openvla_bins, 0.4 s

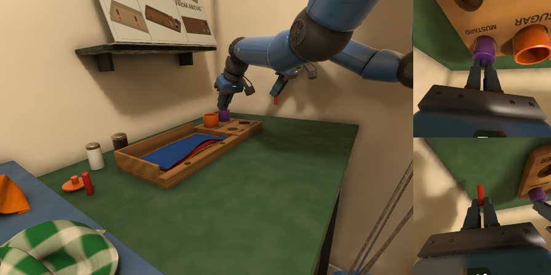R 273 -179 871, -33 71 62, -67 28 -68, 13. L 62 -124 836, -20 65 73, -88 20 -42, 12. Base. Camera 249, -6 -94 -33

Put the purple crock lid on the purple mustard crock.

128 128 128 128 128 128 21 128 130 128 129 128 128 83 128 128 128
